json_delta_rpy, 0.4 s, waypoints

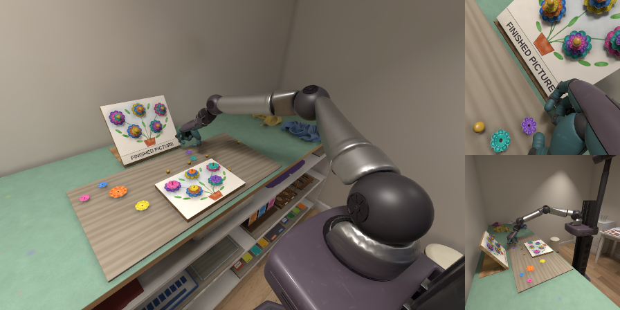R 751 92 47, 0 0 -100, 75 66 0, 21, tips 17 22 106, 17 72 108, 6 43 74, -10 40 66, -22 39 59. Base. Camera -3 366 542, 69 -47 -56, -51 -86 9

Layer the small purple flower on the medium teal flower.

{"arm": {"position": {"x": 0.4, "y": 1.5, "z": -37.8}, "thumb": {"thumb_x": -0.1, "thumb_y": -0.9, "thumb_z": -0.3}, "index": {"index_x": -0.4, "index_y": 0.4, "index_z": 0.3}, "middle": {"middle_x": 0.0, "middle_y": 0.5, "middle_z": -0.5}, "ring": {"ring_x": 0.0, "ring_y": 0.1, "ring_z": -0.2}, "little": {"little_x": -0.3, "little_y": -0.3, "little_z": -0.3}}, "base": {"forward": -0.1, "left": -0.2, "turn_left": 0.0}}
